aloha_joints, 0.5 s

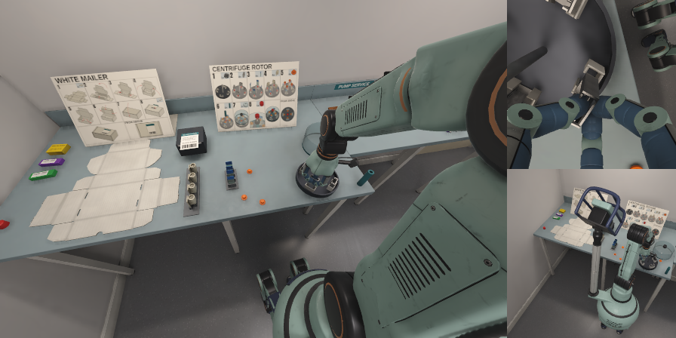R joints 19 -2 130 1 40 -144, 303 -117 966, 3 -5 -100, -56 82 -6, 0, tips 0 -10 146, 6 4 146, -6 4 146. Torso joints 238. Base. Head -17 53. Camera 45 188 1477, 57 -18 -80, -29 -96 0
[0.333, -0.028, 2.276, 0.024, 0.697, -2.517, 0.00, 0.000, -0.010, 0.146, 0.006, 0.004, 0.146, -0.006, 0.004, 0.146, 0.238, 0.000, 0.000, 0.000, -0.297, 0.926]

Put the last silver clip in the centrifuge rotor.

[0.315, -0.001, 2.282, -0.018, 0.679, -2.459, 0.00, 0.000, 0.000, 0.141, -0.004, -0.004, 0.139, 0.006, -0.005, 0.137, 0.238, 0.000, 0.000, 0.000, -0.297, 0.926]
